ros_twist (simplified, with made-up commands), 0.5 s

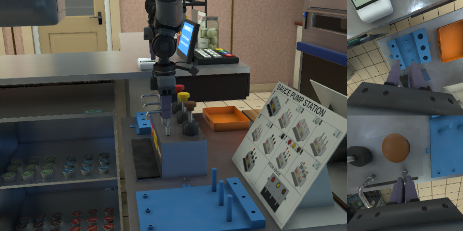R 378 -115 187, 0 -1 -100, -1 -100 1, 9. L 416 384 275, 0 0 -100, 86 -51 0, 26. Base. Camera 217 -1286 561, 15 94 -31, 99 -16 -2

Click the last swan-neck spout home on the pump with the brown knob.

right_twist: {linear: {x: 0.001, y: -0.001, z: -0.035}, angular: {x: 0.00, y: 0.00, z: 0.00}}
right_gripper: {position: 0.007}
left_twist: {linear: {x: 0.000, y: 0.000, z: 0.000}, angular: {x: 0.00, y: 0.00, z: 0.00}}
left_gripper: {position: 0.026}
cmd_vel: {linear: {x: 0.000, y: 0.000}, angular: {z: 0.000}}
